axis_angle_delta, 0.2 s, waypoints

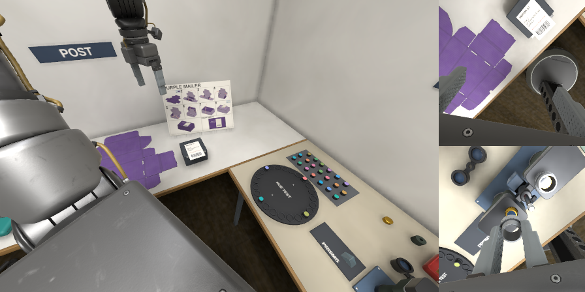R 382 -352 1078, 0 0 -100, -88 -48 0, 24. L 371 530 1268, 0 0 -100, 0 -100 0, 110. Base. Head 37 44. Camera 115 51 1464, 58 43 -69, 60 -80 0

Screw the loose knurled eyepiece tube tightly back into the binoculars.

right position: 0.0 0.1 -2.6; rotation: -0.03 -0.03 1.00 2.7; gripper: 0.0
left position: 0.1 -0.1 0.0
